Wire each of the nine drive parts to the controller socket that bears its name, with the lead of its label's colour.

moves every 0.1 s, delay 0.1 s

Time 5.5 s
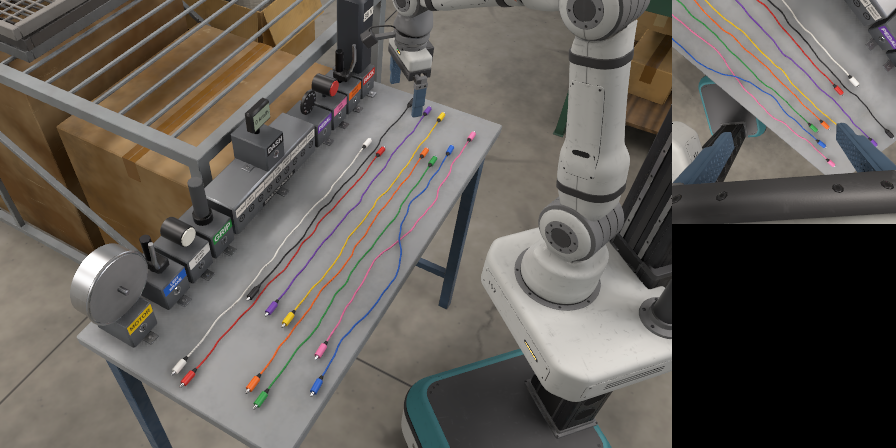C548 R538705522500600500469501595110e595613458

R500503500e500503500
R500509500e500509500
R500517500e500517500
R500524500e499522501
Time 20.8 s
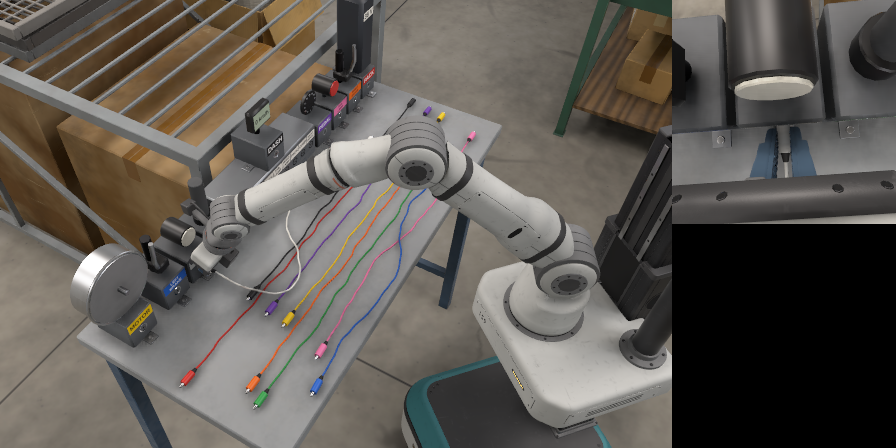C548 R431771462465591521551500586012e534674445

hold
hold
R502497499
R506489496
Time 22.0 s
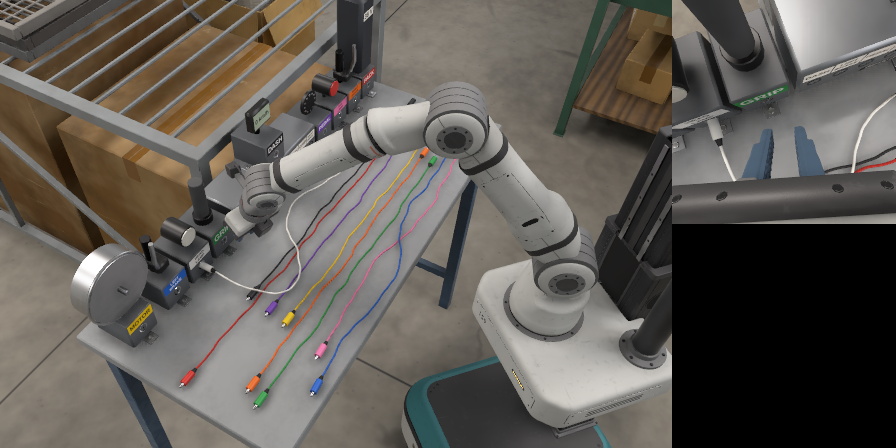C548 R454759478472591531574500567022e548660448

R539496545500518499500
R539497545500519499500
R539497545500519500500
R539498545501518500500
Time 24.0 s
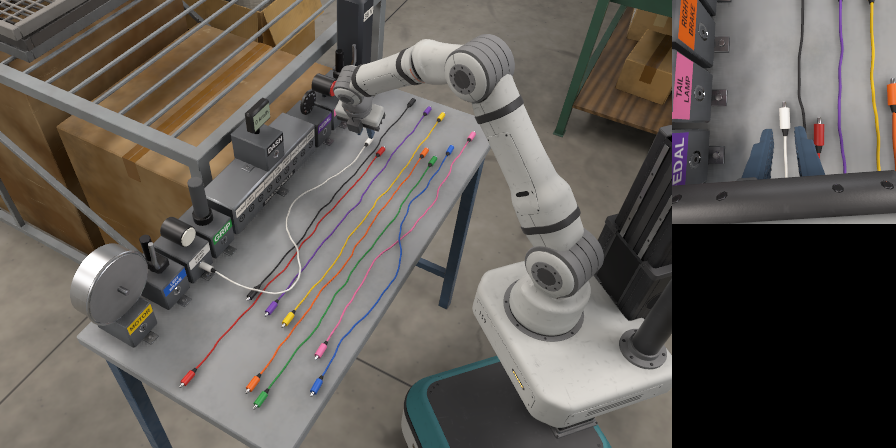C548 R521767568518591537590500456022e564664489

hold
R500500500
R500500500
R501502501
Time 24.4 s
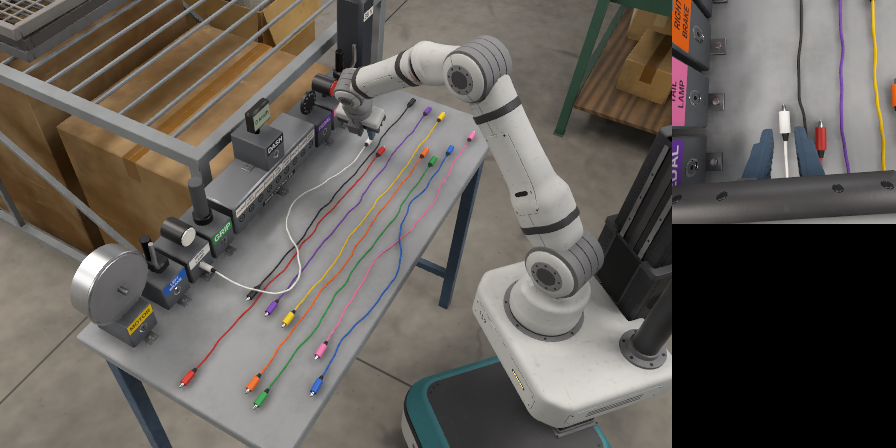C548 R521768568518591538589500455022e563665490

R503506505500501500500
R505511507
R505513508500501500500
R504512506
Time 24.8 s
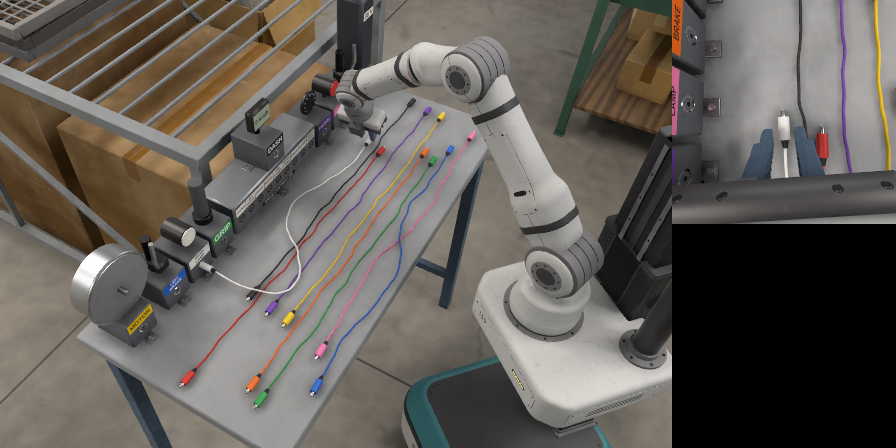C548 R522771570519591537589500454022e563666492

R502511503
R501510501
R500508500
R500507500
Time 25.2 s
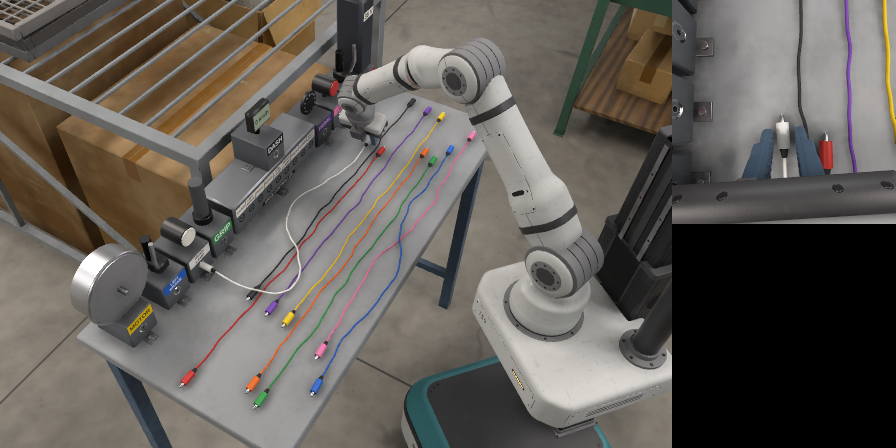C548 R523776571519591537589500454022e562668494

hold
hold
R500501500500500500478
hold
hold
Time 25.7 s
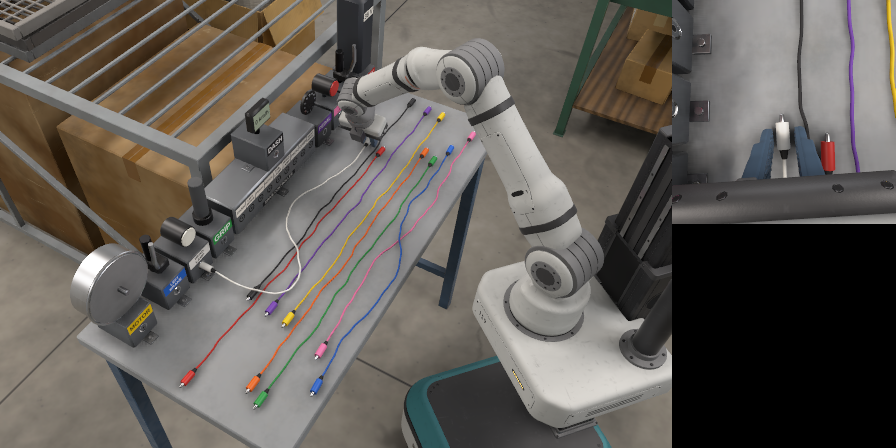C548 R523777572519591537589500454022e562669494

hold
hold
hold
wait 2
R500492501500497500500
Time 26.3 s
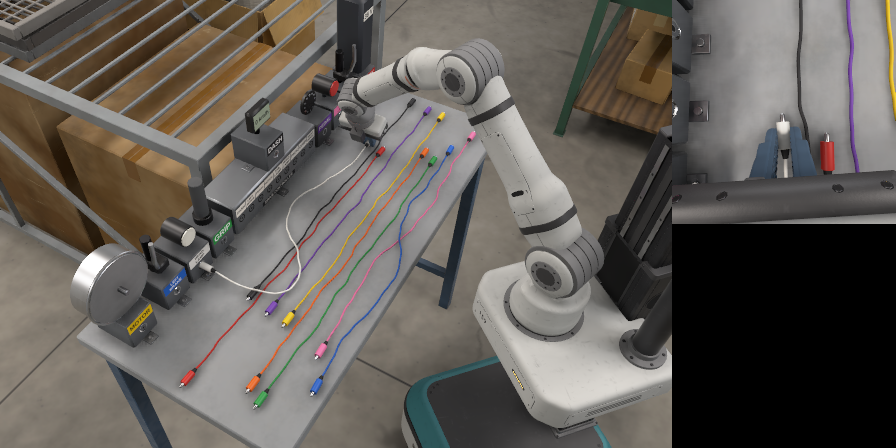C548 R523777571519591537589500454012e562669494

R499482500500494500500
R497471496500489500500
R494467491500485500500
R490470486500482500500
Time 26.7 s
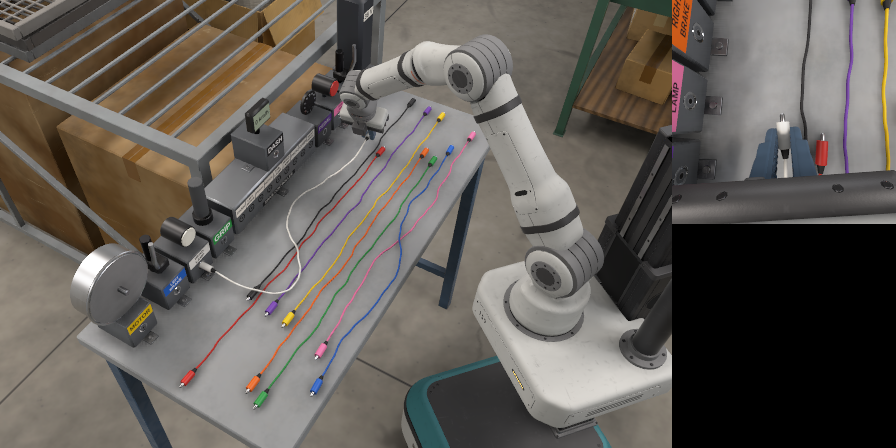C548 R522769571515591539593500464012e564665492

R487476483500482500500
R484483480500481500500
R483488479500481500500
R483492478500481500500
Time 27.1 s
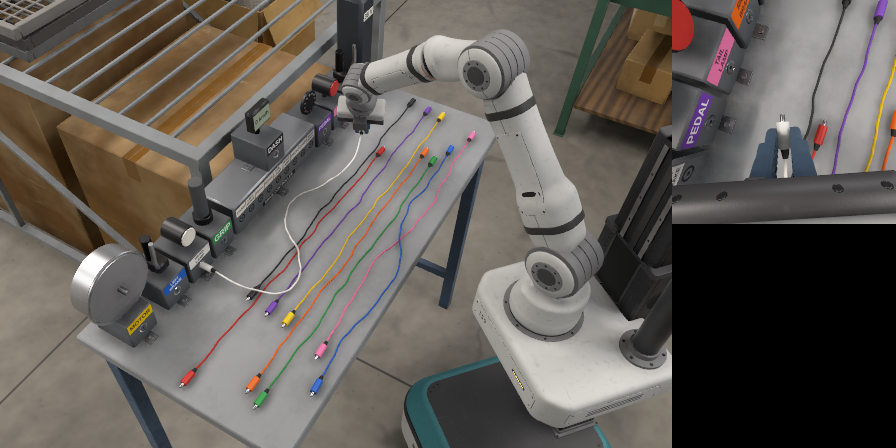C548 R517760563504591542599500490012e568658484

R482495478500481500500
R481498477500481500500
R481499477500481500500
R481501476499481500500
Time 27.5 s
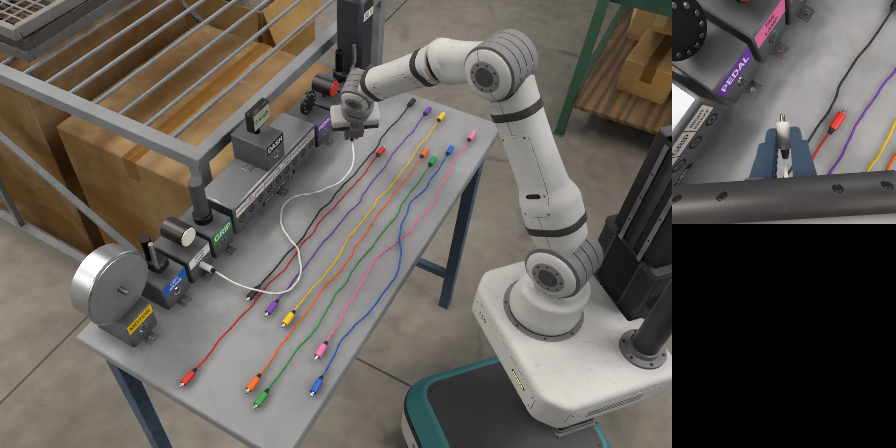C548 R510759554493591542599500517012e570655478

R481502477500481500500
R480503477500481500500
R480504476500481500500
R481504476500481500500
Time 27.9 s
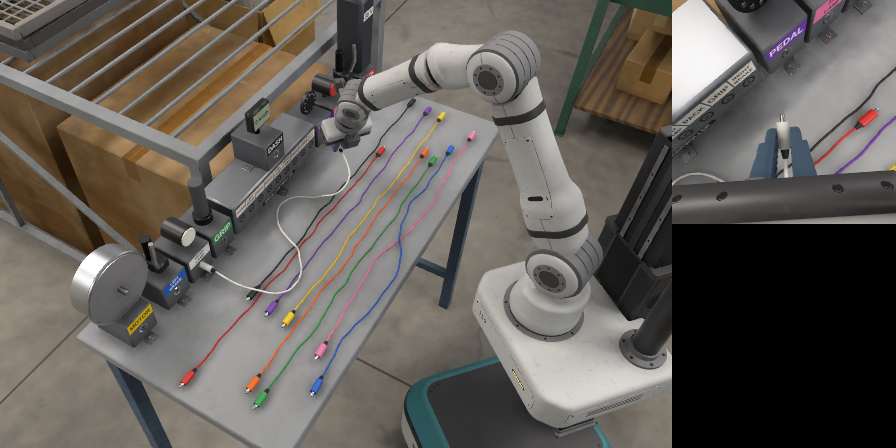C548 R502760545483591539591499542012e570653474

R481504476500481501500
R481504476499481500500
R480505476499481500500
R479506477500481500500
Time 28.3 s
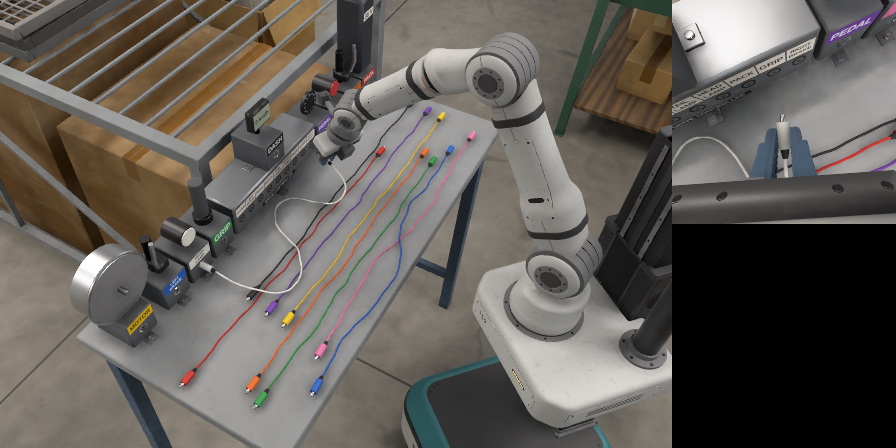C548 R494761535473591532576500565012e569653472

R479508480500481500500
R478511487500483500500
R478514495500486500500
R481514502500489501500
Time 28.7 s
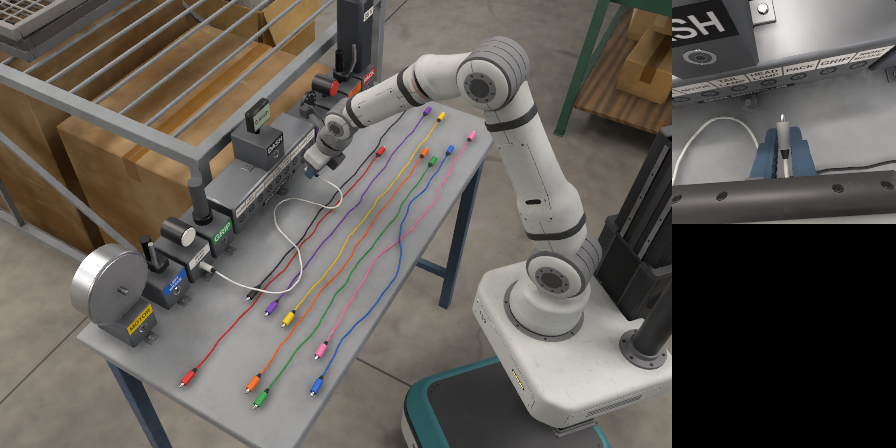C548 R485765528466591524558500582012e566654472

R486512505500493501500
R493508504500497500500
R497503502
hold
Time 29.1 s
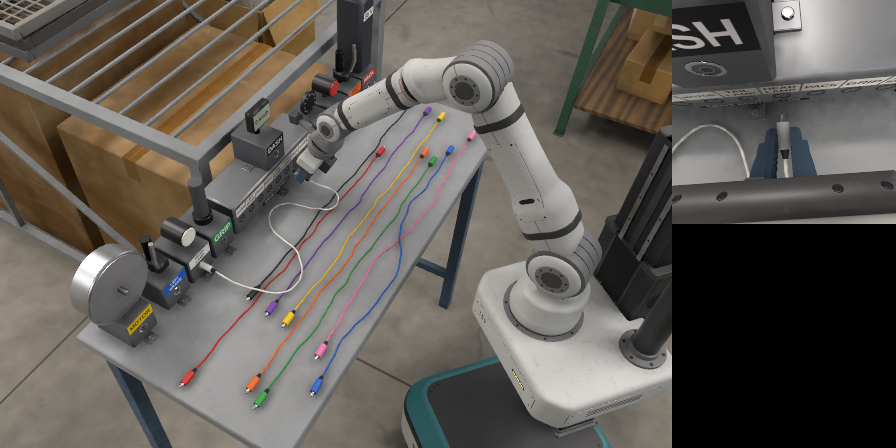C548 R480770529464591521550500586012e561658475

hold
hold
R496499503
R492499506
R490500507
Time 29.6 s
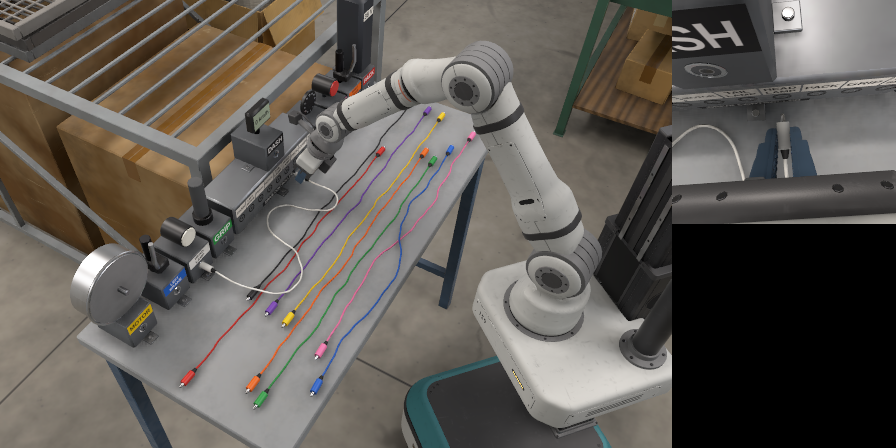C548 R480769530464591521550500586012e560659476

R492499505
R493499504
R494499504
R494500504
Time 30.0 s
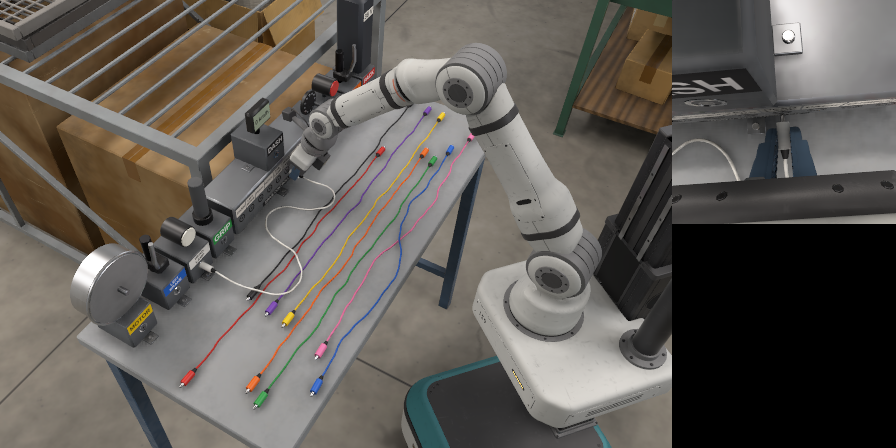C548 R476769532464591521551500586012e558661477

R493499504
R492500505
R491500505
R489500506
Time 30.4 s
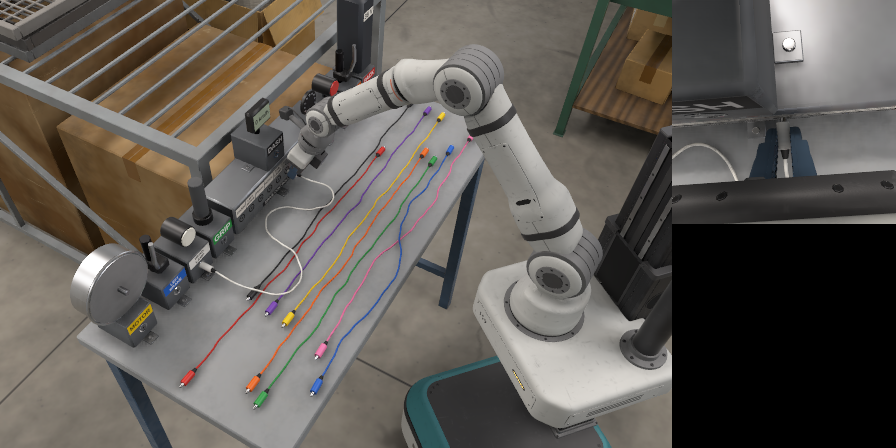C548 R475769532465591521550500586012e557662478

R489500506
R494500504
R496500502
R498501501
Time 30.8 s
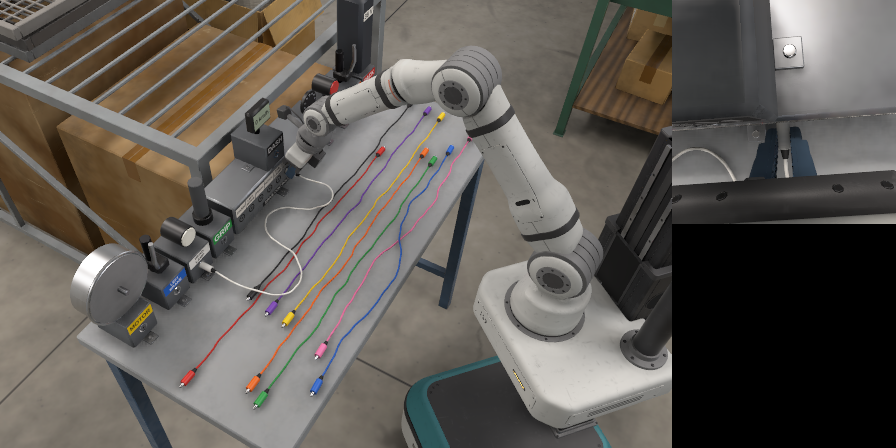C548 R474769533465591520550500586012e556663478

R500501500
hold
R501500499
hold
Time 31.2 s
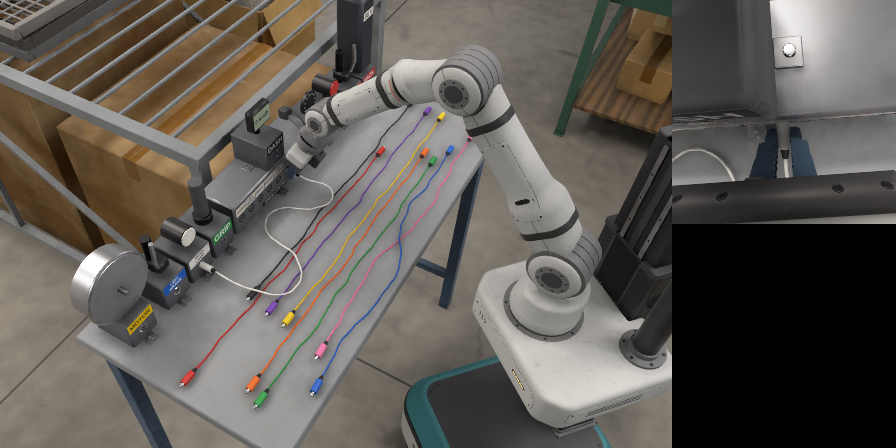C548 R474769533464591521551500586012e557662478

R501500499500499500500
hold
hold
R501500499500500500500
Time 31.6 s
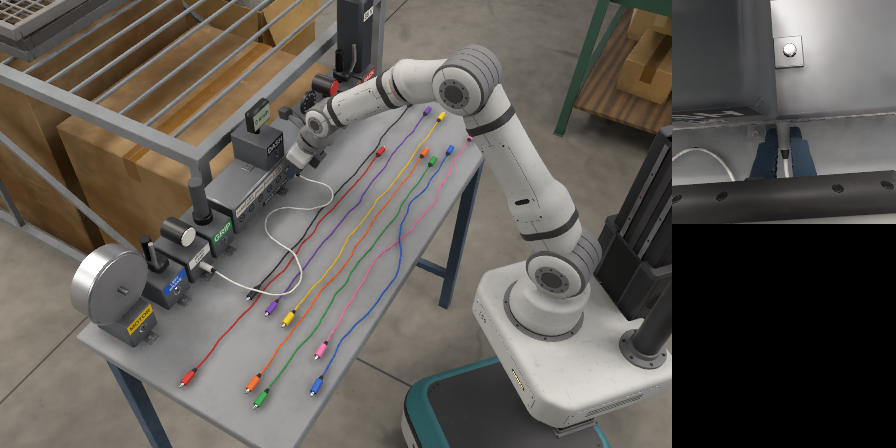C548 R474769533463591521550500587012e557662478

R501500499500500500510
hold
hold
R500500500
R500499500
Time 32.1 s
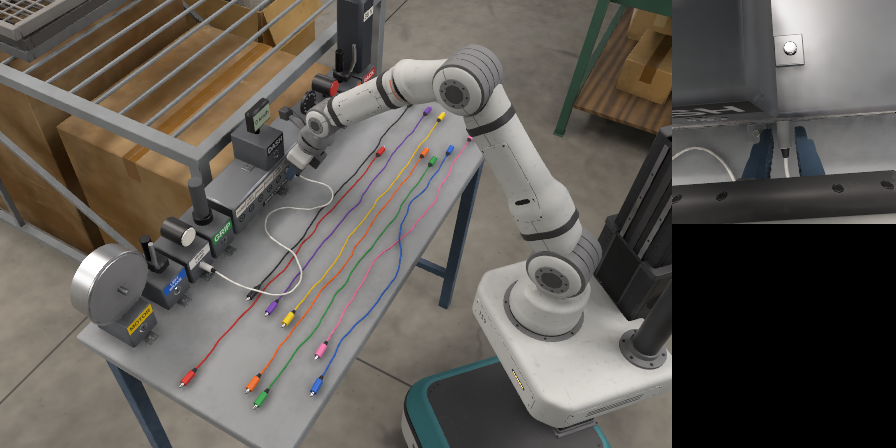C548 R474769533463591521550500587022e557662478

R504492498500499500500
R507483494500497500500
R509475482500493500500
R507473470500489500500
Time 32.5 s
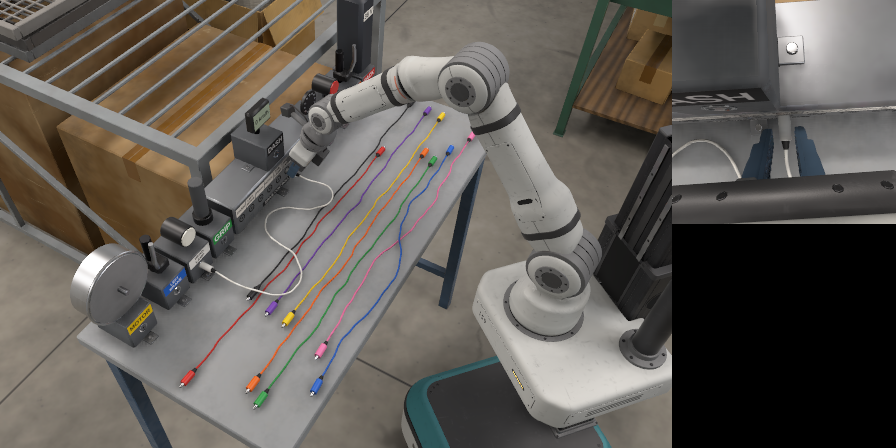C548 R476765531463591520547500588022e559660476

R500480457500485500500
R493490449500482500500
R489497446500480499500
R489497445500480499500
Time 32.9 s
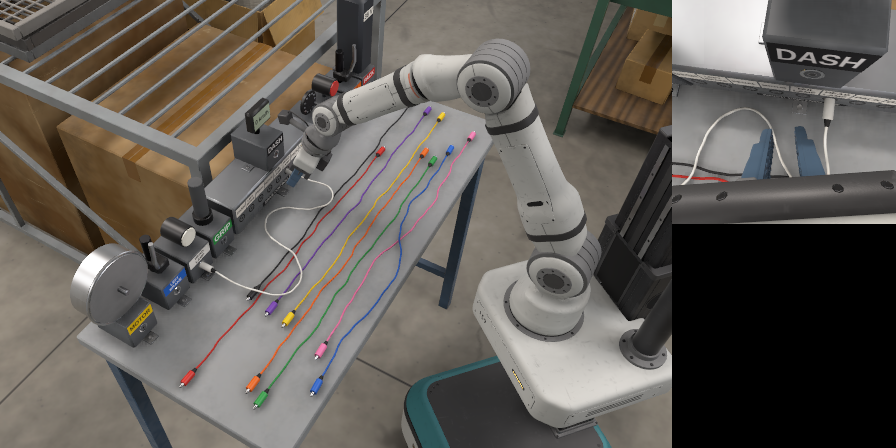C548 R476758513459590512527500596022e565653468

R489498445499480500500
R488499445499480500500
R488501445499480500500
R488502445500480500500
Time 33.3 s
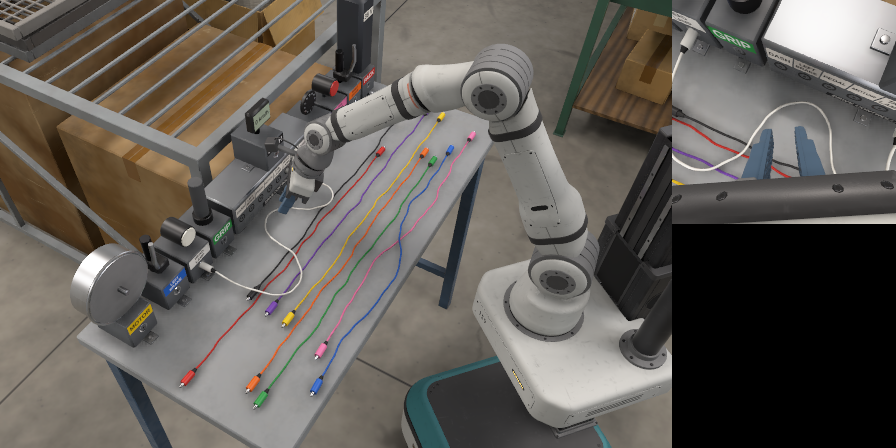C548 R471758491458591500499500600022e565651461

R487503446500481500500
R486505446500481500500
R486507446499480500500
R487508447499480500500
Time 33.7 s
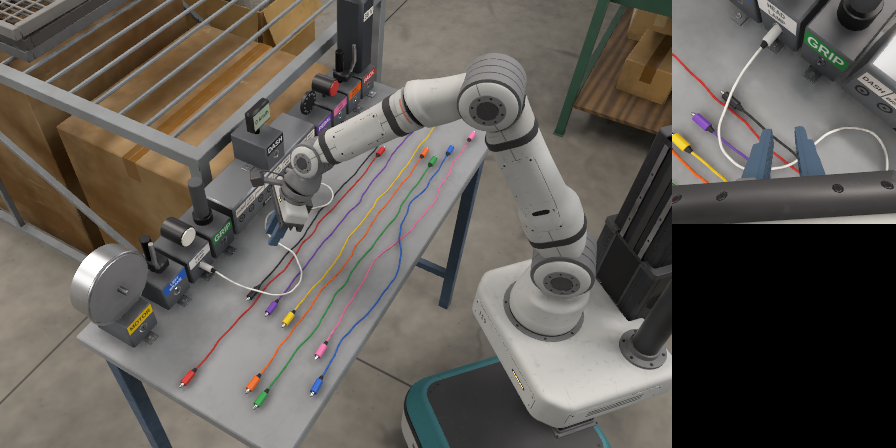C548 R466759469460591489472499596022e562652455

R486511451500481500500
R486515457500483500500
R488518471499487500500
R491517485499492500500
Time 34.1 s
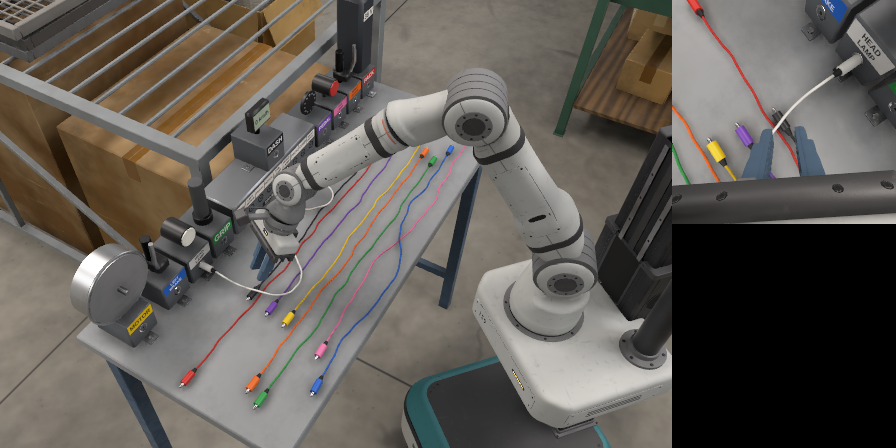C548 R460764450464591479448500586022e556655450

R495510495
R498504498500499500500
hold
hold
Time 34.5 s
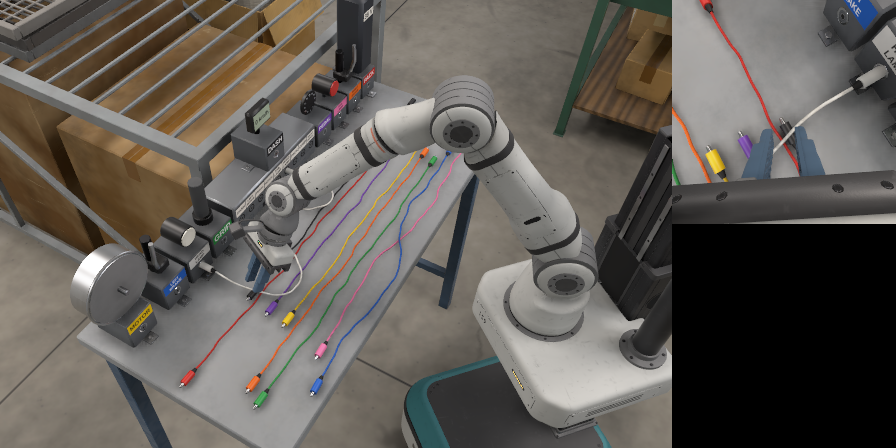C548 R459768447465591477444500583022e551658450

R500501501500497500500
R500501501500494500500
R499503502500490500500
R498504502500486500500
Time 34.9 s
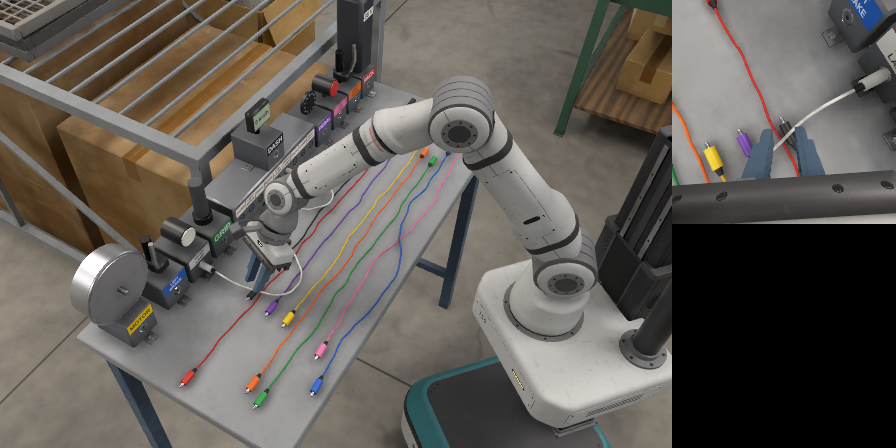C548 R459769448467591475440500580022e550659450

R497506502500483500500
R497506503500482500500
R498507503500483500500
R498507502500485500500
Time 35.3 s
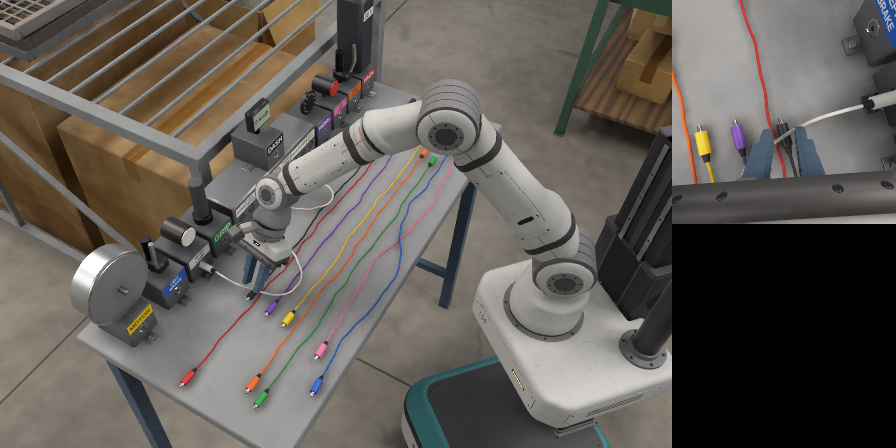C548 R457771449473591468423500563022e546662453

R498508501500489500500
R499509501500493500500
R500509501
R500509500500499500500
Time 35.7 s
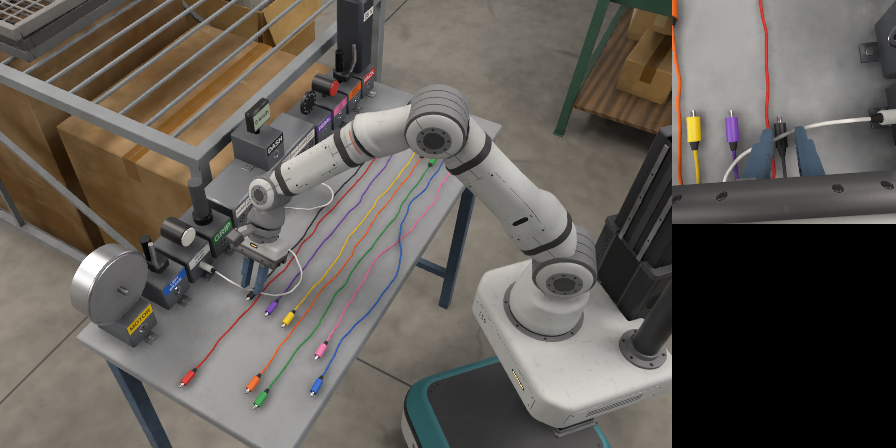C548 R457774449478591464414500552022e542666455

R501508500
R501507500500500500490
R501505500500500499490
R501505500501500499490
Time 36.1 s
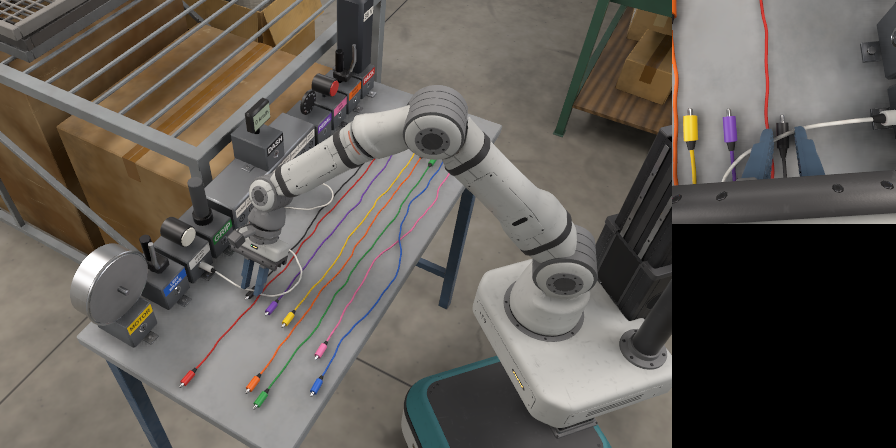C548 R457775449477590464414499551021e542667455

R501504500501500499491
R502503499500500499492
R502504499500500499492
R502504499500500499493
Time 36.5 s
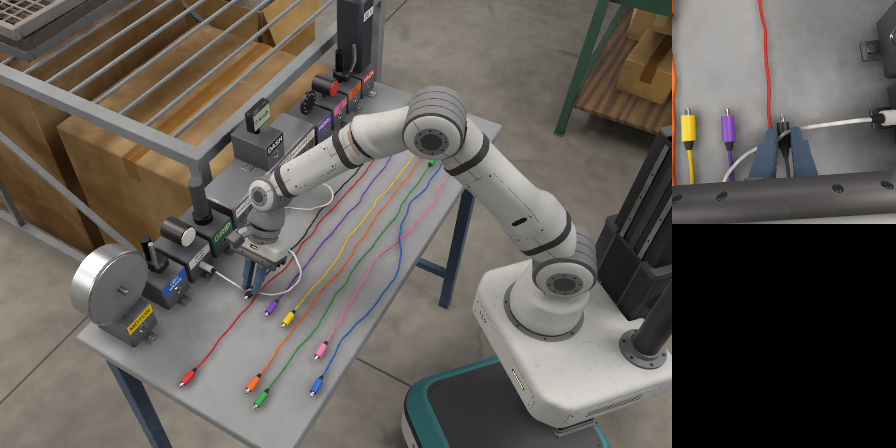C548 R456775449478591464414500551013e542667455

R502504499500500499494
R502504499500500499494
R502504499500500499494
hold
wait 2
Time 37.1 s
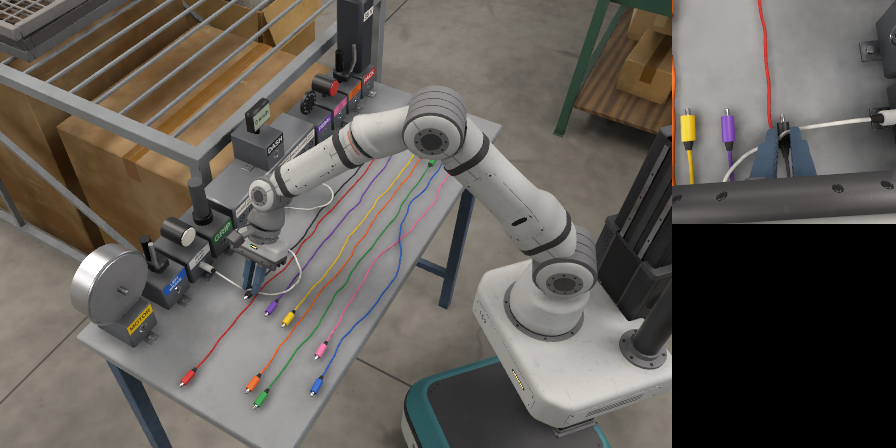C548 R456775449478590464414499552012e542667455

hold
R502496499500503499500
R502487499500506499500
R502474499500511499500
R501465501500515500500
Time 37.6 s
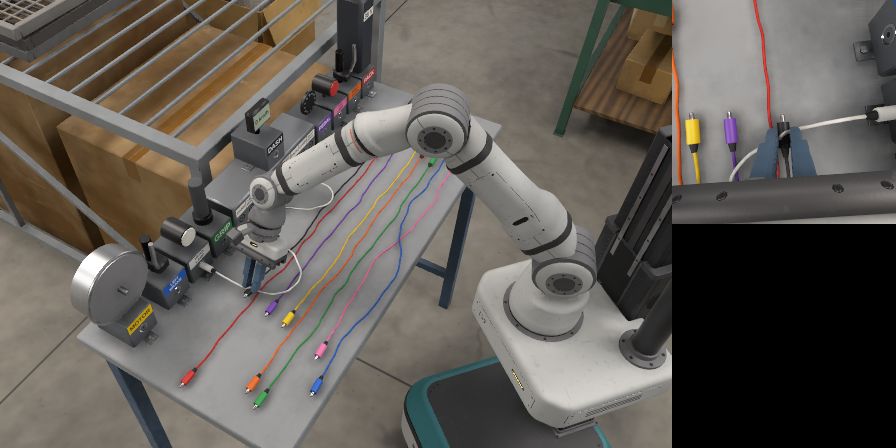C548 R457772449476591465417500556012e543666455

R501463505500518500500
R502467508500519500500
R502472511500519500500
R503476513500519500500
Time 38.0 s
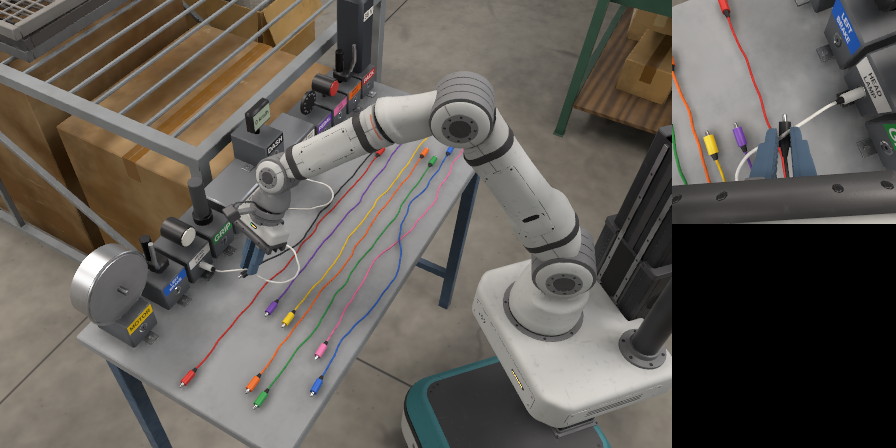C548 R456759452468591472434500575012e552658453

R503482516500519500500
R503488517500519500500
R502494519500519500500
R503498520500519500500
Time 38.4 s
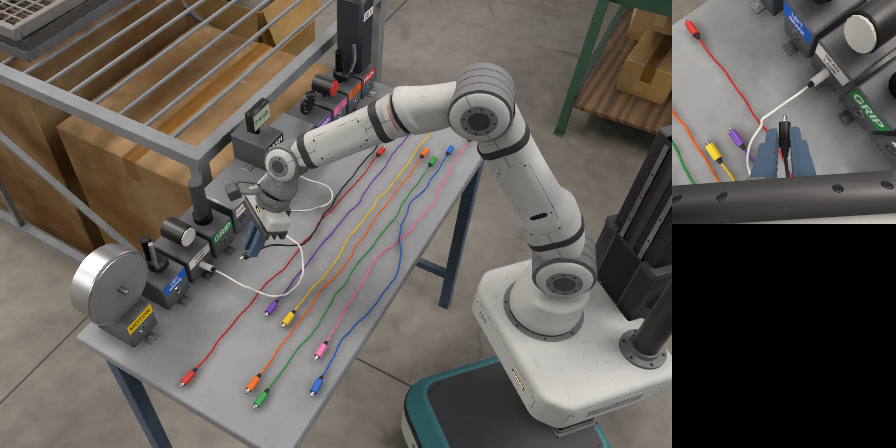C548 R458752458462591482456500590012e558654452

R503502520500520500500
R504503520500520500500
R504505520500519500500
R505507521500519500500
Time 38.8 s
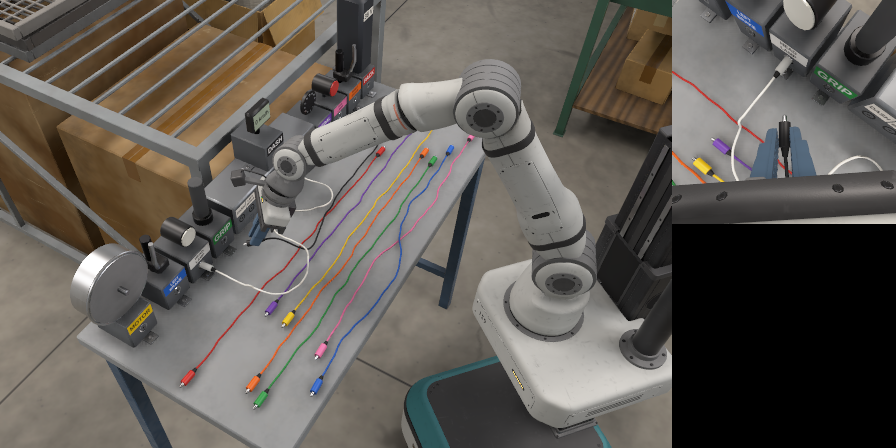C548 R459753466459591493483500598012e560652452

R505508522500519500500
R505508522500519500500
R505509522500519500500
R504510521500519500500
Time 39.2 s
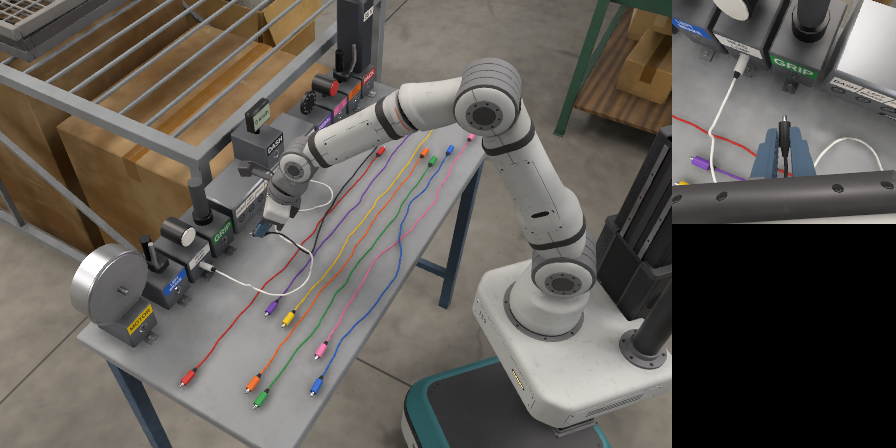C548 R461756475458591504509500600012e560653454

R503511521500519500500
R501513521500519500500
R496515520500518500500
R491517519500516500500
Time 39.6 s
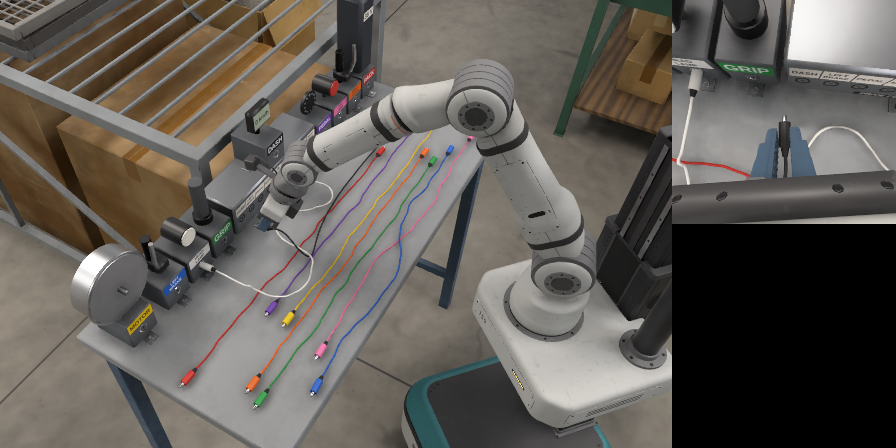C548 R462761484461591515535500594012e558654455

R488516515500512500500
R488513510501508500500
R493507504501504501500
R498503501500502501500
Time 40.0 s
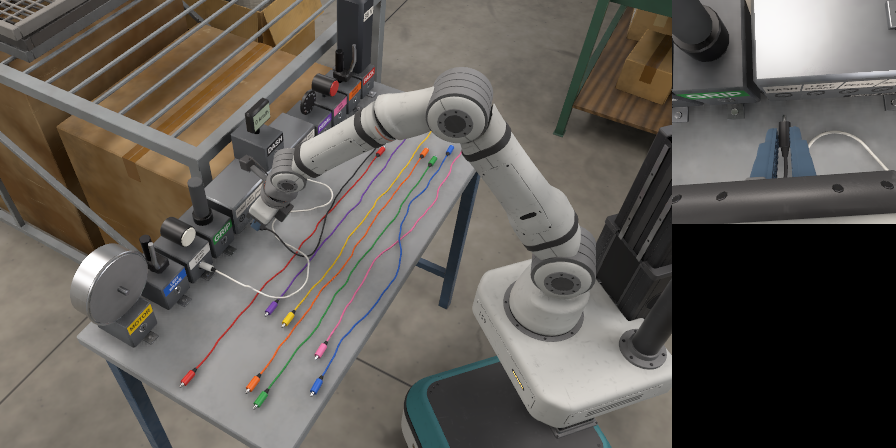C548 R457767489464591521549499587012e551659457

hold
hold
hold
R500499500
